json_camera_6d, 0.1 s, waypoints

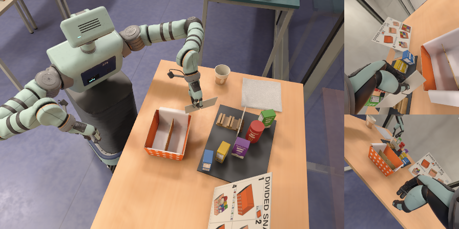R -304 93 954, 2 57 82, 98 13 -11, 14, tips 13 26 104, 17 53 105, 4 53 105. L 97 -41 1064, 3 57 82, -44 -73 53, 0, tips 13 -31 105, 18 -42 106, 3 -45 105. Base. Camera 1023, -2 -57 -82
{"right": {"position": [-0.304, 0.093, 0.954], "rotation": [0.172, -0.810, 0.560, 0.985, 0.132, -0.112], "gripper": 0.014, "thumb": [0.013, 0.026, 0.104], "index": [0.017, 0.053, 0.105], "middle": [0.004, 0.053, 0.105]}, "left": {"position": [0.097, -0.041, 1.064], "rotation": [-0.899, 0.374, -0.227, -0.436, -0.730, 0.526], "gripper": 0.000, "thumb": [0.013, -0.031, 0.105], "index": [0.018, -0.042, 0.106], "middle": [0.003, -0.045, 0.105]}, "base": [0.000, 0.000, 0.000]}

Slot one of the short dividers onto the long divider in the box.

{"right": {"position": [-0.304, 0.093, 0.954], "rotation": [0.169, -0.809, 0.563, 0.985, 0.125, -0.115], "gripper": 0.015, "thumb": [0.013, 0.026, 0.104], "index": [0.017, 0.053, 0.105], "middle": [0.003, 0.053, 0.105]}, "left": {"position": [0.059, -0.045, 1.058], "rotation": [-0.959, 0.241, -0.147, -0.282, -0.784, 0.553], "gripper": 0.001, "thumb": [0.014, -0.038, 0.103], "index": [0.018, -0.041, 0.104], "middle": [0.003, -0.043, 0.104]}, "base": [-0.001, 0.000, 0.000]}
